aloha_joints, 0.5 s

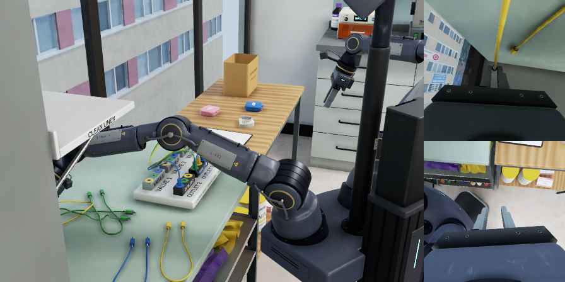R joints -22 -18 -15 113 -11 70 -38, 332 -238 212, 26 26 -93, 71 -71 0, 30. L joints 30 58 -36 33 -39 56 -91, 469 805 70, -20 80 -57, -94 -33 -13, 12. Torso joints 412. Base. Camera -785 1046 788, 75 -53 -40, -58 -82 -1
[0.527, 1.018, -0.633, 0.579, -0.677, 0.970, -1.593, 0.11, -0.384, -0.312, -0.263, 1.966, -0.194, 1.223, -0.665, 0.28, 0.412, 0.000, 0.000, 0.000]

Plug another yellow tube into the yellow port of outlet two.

[0.368, 0.707, -0.649, 0.852, -0.598, 0.840, -1.200, 0.00, -0.384, -0.312, -0.263, 1.966, -0.193, 1.223, -0.666, 0.28, 0.412, 0.000, 0.000, 0.000]
